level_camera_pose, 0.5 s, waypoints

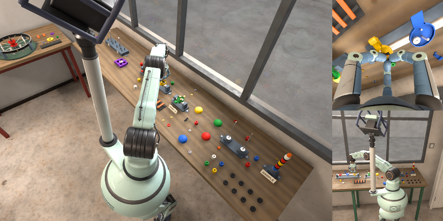R -26 933 1090, 0 100 1, 33 -1 94, 7, tips 0 -12 132, 10 6 132, -10 5 132. Base. Camera 1021, 0 76 64, 100 0 0
R494733523500600501533499594007t500500500i500500500m500500500 B500500500

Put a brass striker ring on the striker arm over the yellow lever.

R494736523500600501533499594004t500501499i499500499m503498499
